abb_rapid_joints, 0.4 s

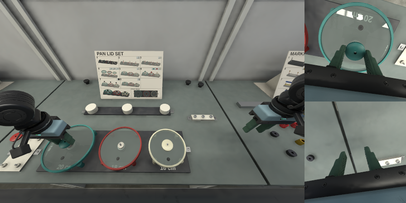R joints 107 83 -80 122 -89 94 -140, 382 -406 126, 0 0 -100, 1 100 0, 44. L joints 100 81 -79 133 86 -89 51, 350 355 88, 0 0 -100, 1 100 0, 46. Torso joints 433. Base. Head 0 46. Camera 180 0 495, 70 0 -72, 0 -100 0
T_ROB_R: MoveAbsJ [107.2,82.6,-80.0,122.4,-88.7,93.7,-139.8], vmax, fine, tool0;
T_ROB_R: g_MoveTo 44.4;
T_ROB_L: MoveAbsJ [99.5,81.0,-79.5,132.6,86.2,-89.0,51.0], vmax, fine, tool0;
T_ROB_L: g_MoveTo 45.8;
Set_torso [433.4];
Set_base [0.0,0.0,0.0];
Set_head [-0.1,45.9];

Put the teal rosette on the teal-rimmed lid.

T_ROB_L: MoveAbsJ [98.5,80.9,-80.0,132.4,85.0,-88.0,51.0], vmax, fine, tool0;
T_ROB_L: g_MoveTo 35.9;
Set_base [0.1,0.1,0.0];
